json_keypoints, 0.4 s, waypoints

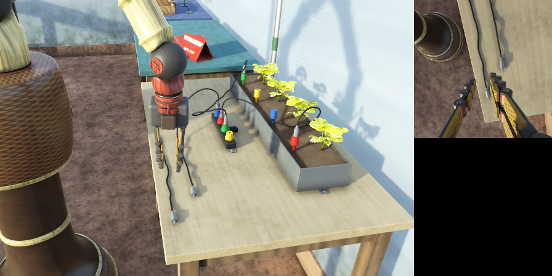R 320 -531 133, 2 9 -100, 86 -51 -3, 30. Base. Camera -43 -1260 670, 47 72 -50, 84 -54 2
{"arm": {"points": [317.8, -542.0, 252.6, 298.6, -518.5, 133.8, 341.8, -543.8, 132.4]}, "base": [0.0, 0.0, 0.000]}

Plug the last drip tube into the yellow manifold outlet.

{"arm": {"points": [310.8, -566.1, 172.7, 278.3, -565.5, 54.4, 323.1, -588.1, 52.7]}}
